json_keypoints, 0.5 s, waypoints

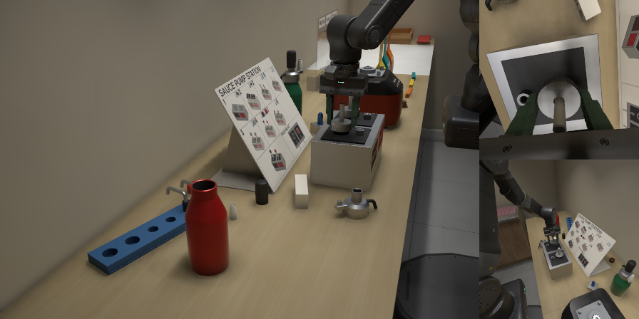R 430 311 163, 0 0 -100, 99 -11 0, 51. Base. Camera 262 1423 540, 35 -85 -40, -93 -36 -4
{"arm": {"points": [429.9, 311.1, 282.5, 394.5, 314.7, 162.6, 465.1, 307.0, 162.5]}, "base": [0.0, 0.0, 0.000]}

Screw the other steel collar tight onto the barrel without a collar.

{"arm": {"points": [429.9, 311.6, 280.5, 393.0, 332.1, 160.5, 466.4, 291.2, 160.4]}}
